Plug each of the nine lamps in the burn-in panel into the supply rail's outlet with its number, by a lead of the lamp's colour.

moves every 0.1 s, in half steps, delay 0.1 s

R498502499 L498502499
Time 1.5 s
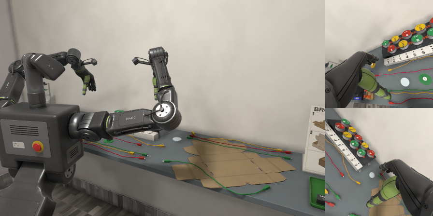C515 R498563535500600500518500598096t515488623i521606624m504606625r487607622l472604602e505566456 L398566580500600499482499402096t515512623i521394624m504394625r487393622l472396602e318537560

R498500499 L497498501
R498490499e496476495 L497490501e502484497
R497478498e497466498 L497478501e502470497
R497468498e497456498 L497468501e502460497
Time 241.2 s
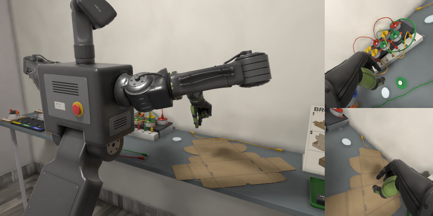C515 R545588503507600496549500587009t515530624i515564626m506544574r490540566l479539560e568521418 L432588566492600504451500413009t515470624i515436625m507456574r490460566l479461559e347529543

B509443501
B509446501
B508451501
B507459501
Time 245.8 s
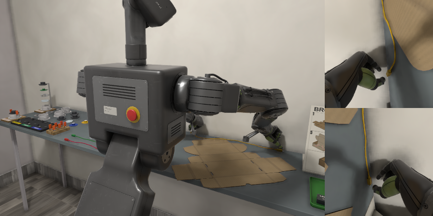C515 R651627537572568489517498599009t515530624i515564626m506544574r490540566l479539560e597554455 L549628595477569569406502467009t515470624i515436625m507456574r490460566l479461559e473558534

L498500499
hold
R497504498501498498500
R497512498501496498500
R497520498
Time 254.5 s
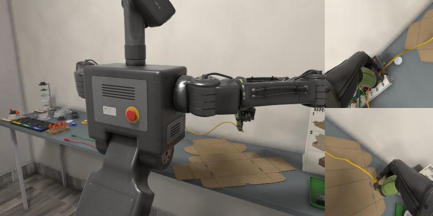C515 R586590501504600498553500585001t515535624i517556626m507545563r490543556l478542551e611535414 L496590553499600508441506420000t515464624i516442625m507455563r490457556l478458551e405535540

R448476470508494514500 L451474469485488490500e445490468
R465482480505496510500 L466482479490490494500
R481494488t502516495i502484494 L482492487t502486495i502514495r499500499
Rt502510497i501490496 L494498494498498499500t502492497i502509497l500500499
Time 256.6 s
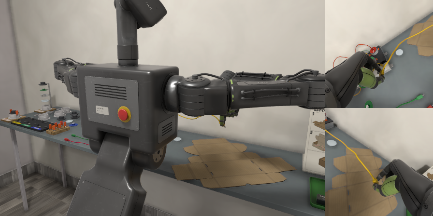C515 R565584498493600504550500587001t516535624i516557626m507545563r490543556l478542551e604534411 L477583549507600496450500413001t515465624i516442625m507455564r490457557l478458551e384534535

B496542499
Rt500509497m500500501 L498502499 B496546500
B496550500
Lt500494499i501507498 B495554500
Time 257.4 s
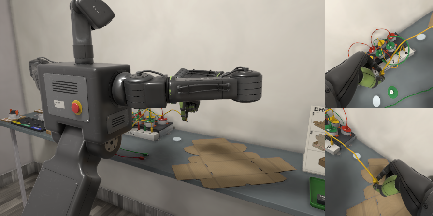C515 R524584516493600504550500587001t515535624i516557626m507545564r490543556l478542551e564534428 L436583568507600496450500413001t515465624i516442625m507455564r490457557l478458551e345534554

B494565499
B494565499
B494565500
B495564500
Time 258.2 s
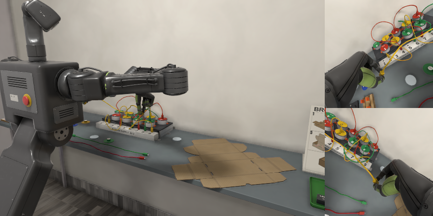C515 R473584540494600504550500586001t515535624i516557626m507545564r490543556l478542551e512534451 L385583592508600496450500414001t515465624i516442625m507455564r490457557l478458551e294534578

B496549499
B496545500
B497540500
B497534500
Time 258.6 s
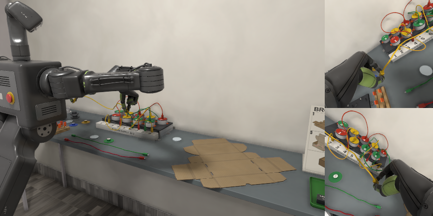C515 R453584549494600504551500586001t515535624i516557626m507545564r490543556l478542551e492534460 L365583600508600496449500414001t515465624i516442625m507455564r490457557l478458551e274534587

B498528500
B498522500
B498516499
B499510499
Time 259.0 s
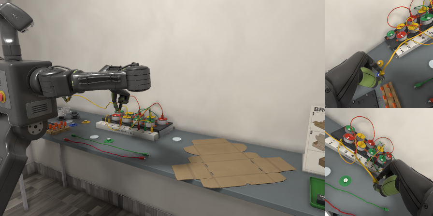C515 R443584554494600504551500586001t515535624i516557626m507545564r490543556l478542551e480534466 L355583606508600496449500414001t515465624i516442625m507455564r490457557l478458551e263534593

hold
hold
hold
hold
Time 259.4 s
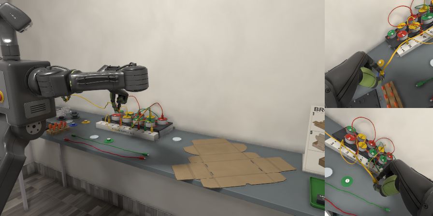C515 R442584554493600504551500586001t515535624i516557626m507545564r490543556l478542551e478534467 L354583606507600496449500414001t515465624i516442625m507455564r490457557l478458551e260534594

hold
R496502500 L500502500
R494502510504506500500 L515500507499498497500
R491504522510514504500 L534498517497498493500
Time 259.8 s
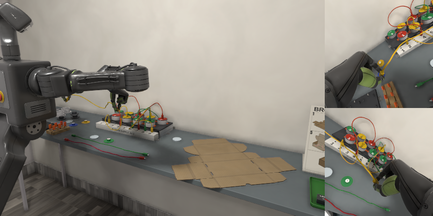C515 R442584554494600505551499586001t515535624i516557626m507545564r490543556l478542551e478534467 L354583606508600496449500414001t515465624i516442625m507455564r490457557l478458551e261534594

R488506538514522504500 L556494528496496491500
R485508547516528505500 L570492535496494488500
R480508551519530507500 L576492536495494485500
R480506551520530506500 L576492536495494485500t500492498
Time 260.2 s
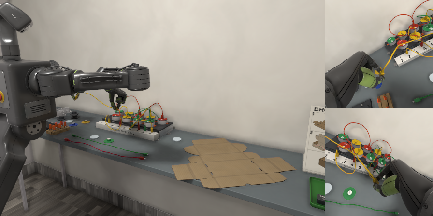C515 R439585564491598517566493575001t515535624i516557626m507545564r490543556l478542551e478535477 L368581613515599493452501412001t515465624i516442625m507455564r490457557l478458551e270534599

R479506548520530506500 L575490535497494486500t501490497i502509497e560492521
R479506548520530506500 L575490535497494486500t501489496i502511496m500500499r500500499e559490518
R480506551520530506500 L576490536495494485500t501488495i502513495e563498516
R480508551518530504500 L576492536495494485500t501486495i502514494e563500513
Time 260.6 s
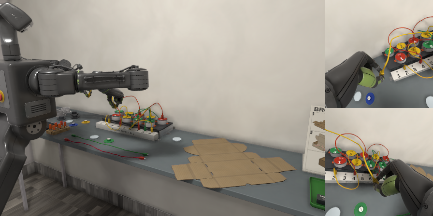C515 R434585576493594534581486557001t515535624i516557626m507545564r490543556l478542551e476538492 L386579621526596490456502410000t515464624i516442625m507455563r490457556l478458551e283533604

R483512550518530504500 L576494536494494487500t502485495i503516494
R485512547520530506500 L576492536497494486500
R492520540520528506500 L575492535497494486500i502515494
R498526534520528506500 L575492535495494485500
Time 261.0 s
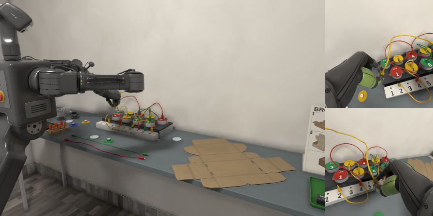C515 R430587588498588548592483534001t515535624i516557626m507545564r490543556l478542551e470544508 L404577630536592487461502408000t514464624i518443625m507455563r490457556l478458551e297535607

R505534529520530506500e478524536 L578496534495494485500
R510540525520530506500 L576506533495494485500e571504495
R517546522520530506500 L573520534495492485500
R520552517518530504500 L568534531496492483500
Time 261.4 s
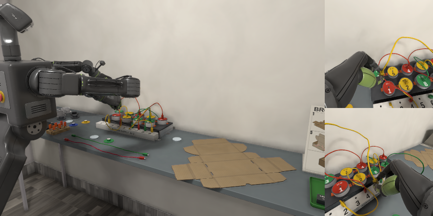C515 R432595595506579561598485510001t515535624i516557626m507545564r490543556l478542551e464551516 L421577638546587484465501406000t514464624i516443625m507455563r490457556l478458551e312537607

R523552517518530504500 L561552524496494483500
R523554517520530506500 L549568519495494485500
R521554516520528506500e471564501 L540578516495492485500
R518554513520528506500e465576495 L533582511495492485500t503484494
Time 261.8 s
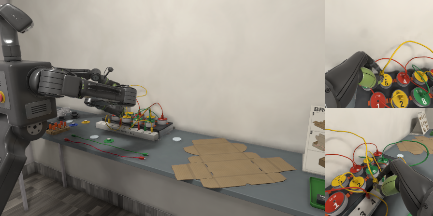C515 R438606600518570569598489486001t515535624i516557626m507545564r490543556l478542551e459562519 L435588644556581483470501405000t514464624i516443625m507455563r490457556l478458551e325546604

R515552510518526504500e464568497 L525578509496494488500
R510546506515524502500t500511497i502489497m500500499e465556499 L518570504497496489500
R505534503512518503500t500509497i501491497e472538499 L512552503498496492500
R502524501508512503500t500508498e481524500 L504538500499496494500t502486496i502513496
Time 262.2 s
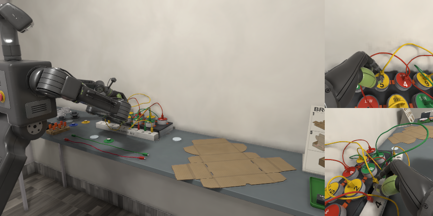C515 R441616602529562573594496466001t515535624i516557626m507545563r490543556l478542551e451578518 L441604646564575482474500404000t514464624i516443625m507455563r490457556l478458551e333557600

R500512500504506500500 L500520500t501492498i501508498
Lt502493498i501506498
Rm500500501 Li501508497
Lm500500501
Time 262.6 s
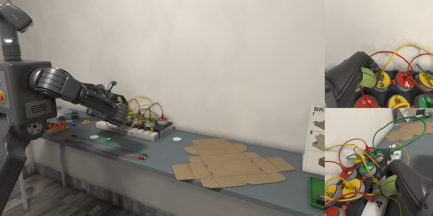C515 R442618602531560574593498462001t514535624i516557626m507545563r490543556l478542551e448582518 L442607646566574483475500403001t514464624i516442625m507455563r490457556l478458551e335560598

Lt501492498
hold
L498500496
L499500494
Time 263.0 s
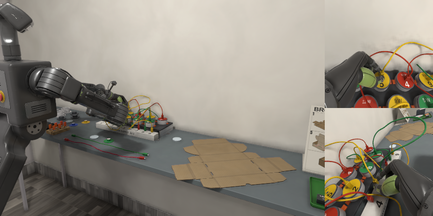C515 R442618602531560574593498462001t514535624i516557626m507545564r490543556l478542551e448582518 L442607646565574483475500403001t515464624i516442625m507455563r490457556l478458551e335560598

L498500496
hold
hold
R503508499501500503500 L500506496497500493500
R507514500502500504500e499510490 L500512496495500490500
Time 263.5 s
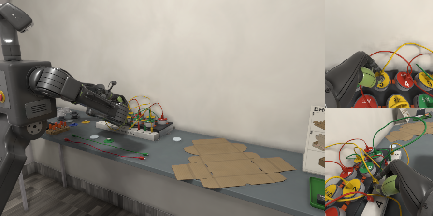C515 R442618602531560574593498462001t514535624i516557626m507545564r490543556l478542551e448582518 L442607646565574483475500403001t515464624i516442625m507455563r490457556l478458551e335560598

R504514500t502509497i501492498e496514488 L499516497495500492500
R501512498e494512494 L499512497
R500512500e495510497 L500512496
R498512499e495510497 L498512496
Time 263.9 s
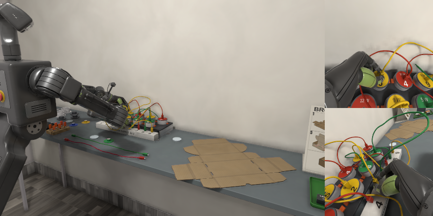C515 R443621603530560574593500462001t515536624i516558626m507545564r490543556l478542551e447585515 L442610645569569481475498403001t515464624i516442625m507455563r490457556l478458551e335563597

R498508499e497504498
Rt500508498i502488496m500500499
Rt500510497i503486495 Lt501490497i501509497
Rt500512496i503485494 Lt501492498i501508498
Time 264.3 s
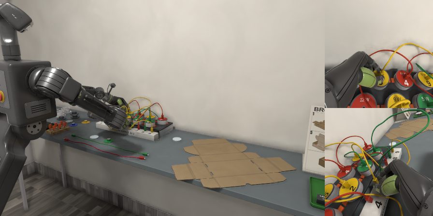C515 R443622603530560574593500462000t516536624i516558626m507545564r490543556l478542551e446587515 L442611645569569481475499403001t515464624i516442625m507455563r490457556l478458551e335563597

Rt500514495i502484494 Lt501490497i501509497
Rt500516495i502484494 Lt501489497i502510497
Rt500516494i502483493 Li502512496m500500499
Rt501518493i504480492 Lt502486495i503514495
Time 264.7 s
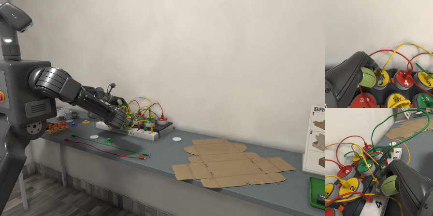C515 R443622603530560574593500462000t516536624i516557626m507545563r490543556l478542551e446587515 L442611645569569481475498403000t515464624i516442625m507455563r490457556l478458551e335563597

R497506498498498492500t502527488i506472486e493504503 L499506497506502499500t503478491i504522491m499500500
R494508499496496481500i505471486e485514502 L499508497508506498500t504471487i505528486
R498514499495494478500t503527488i501471485e486514500 L498514496511508497500
R500524500493492484500e490512496 L497522498511510497500
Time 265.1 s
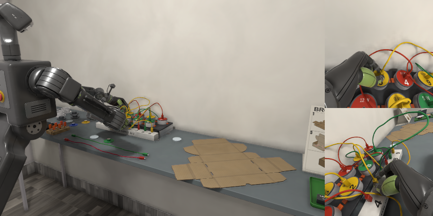C515 R442622603533558574593493464000t514537624i517557626m507545563r490543556l478542551e445589515 L442611645570569482473502404000t515463624i516442625m506455563r490457556l478458551e335564597

R500532500491492487500e492512495 L499530497511512497500
R502538501491490487500e494510494 L499534497512510500500
R503540502493492493500e496508495 L501534498508506503500
R503536502
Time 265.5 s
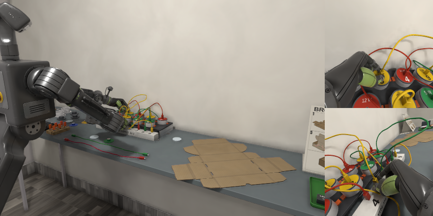C515 R442623603536556575593480470000t517537624i517557626m507545563r490543556l478542551e443591513 L442612645571569483466512407000t516462624i516442625m506455563r490457556l478458551e335565596

R502522504498506511500e492508497 L503522499490494505500
R501502503503512518500e486514496 L503508499481486507500
R500500500505510515500 L503504499487488506500
L501502498
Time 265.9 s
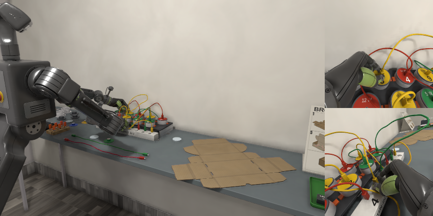C515 R442624603535558573593485467000t518537624i516557626m507545563r490543556l478542551e441594512 L442613645570569482470506405000t517462624i516442625m506455563r490457556l478458551e335565596

L499502497499498502500
hold
hold
hold
